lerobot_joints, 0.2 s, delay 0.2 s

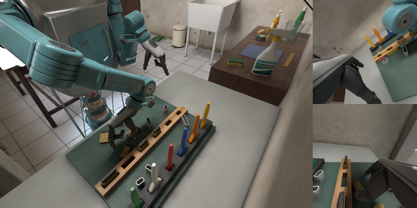R joints 91 16 -124 87 84 -102 -141, 442 -253 62, 31 -38 -87, -72 -69 5, 32, tips 15 14 124, 15 79 125, 6 44 75. L joints 20 -7 -30 134 -18 -115 18, 400 88 172, 0 0 -100, -100 0 0, 72, tips 15 12 123, 16 -106 124, 6 -44 74. Torso joints 328. Base. Camera 714 -502 562, -35 66 -67, 89 45 -3
{"right_j1.pos": 91.2, "right_j2.pos": 16.3, "right_j3.pos": -124.4, "right_j4.pos": 86.6, "right_j5.pos": 84.2, "right_j6.pos": -102.2, "right_j7.pos": -140.9, "right_grip.pos": 33, "right_thumb_x.pos": 15.2, "right_thumb_y.pos": 14.4, "right_thumb_z.pos": 124.4, "right_index_x.pos": 15.3, "right_index_y.pos": 79.4, "right_index_z.pos": 125.3, "right_middle_x.pos": 6.1, "right_middle_y.pos": 43.5, "right_middle_z.pos": 74.7, "left_j1.pos": 20.0, "left_j2.pos": -6.5, "left_j3.pos": -29.8, "left_j4.pos": 134.1, "left_j5.pos": -18.5, "left_j6.pos": -115.3, "left_j7.pos": 17.7, "left_grip.pos": 75, "left_thumb_x.pos": 15.2, "left_thumb_y.pos": 12.3, "left_thumb_z.pos": 123.0, "left_index_x.pos": 15.7, "left_index_y.pos": -105.5, "left_index_z.pos": 123.8, "left_middle_x.pos": 5.9, "left_middle_y.pos": -43.8, "left_middle_z.pos": 74.5, "t1.pos": 327.7, "forward.pos": 0.0, "left.pos": 0.0, "turn_left.pos": 0.0}

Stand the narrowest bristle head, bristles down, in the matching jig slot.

{"right_j1.pos": 87.4, "right_j2.pos": 14.6, "right_j3.pos": -125.2, "right_j4.pos": 82.3, "right_j5.pos": 82.2, "right_j6.pos": -100.2, "right_j7.pos": -141.3, "right_grip.pos": 33, "right_thumb_x.pos": 14.8, "right_thumb_y.pos": 15.1, "right_thumb_z.pos": 124.3, "right_index_x.pos": 15.3, "right_index_y.pos": 79.6, "right_index_z.pos": 125.3, "right_middle_x.pos": 6.1, "right_middle_y.pos": 43.5, "right_middle_z.pos": 74.8, "left_j1.pos": 20.0, "left_j2.pos": -6.5, "left_j3.pos": -29.8, "left_j4.pos": 134.1, "left_j5.pos": -18.5, "left_j6.pos": -115.3, "left_j7.pos": 17.7, "left_grip.pos": 75, "left_thumb_x.pos": 15.2, "left_thumb_y.pos": 12.0, "left_thumb_z.pos": 123.1, "left_index_x.pos": 15.8, "left_index_y.pos": -105.7, "left_index_z.pos": 124.2, "left_middle_x.pos": 6.6, "left_middle_y.pos": -43.4, "left_middle_z.pos": 74.9, "t1.pos": 327.7, "forward.pos": 0.0, "left.pos": 0.0, "turn_left.pos": 0.0}
